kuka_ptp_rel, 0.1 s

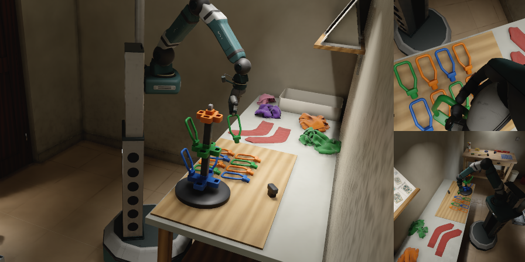R joints 49 32 106 45 -132, 351 -384 1130, -9 -57 -81, 8 81 -58, 0, tips 18 35 106, 19 54 109, 7 45 63. Torso joints 848. Base. Camera -153 -1931 1727, 20 90 -39, 98 -18 7

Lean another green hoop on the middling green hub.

PTP_REL {A1 2.32, A2 -0.56, A3 -1.31, A4 2.17, A5 1.54}
SET_thumb({thumb_x -0.9, thumb_y -1.7, thumb_z 0.9})
SET_index({index_x -1.0, index_y 0.9, index_z 0.0})
SET_middle({middle_x 0.0, middle_y 0.0, middle_z -0.9})
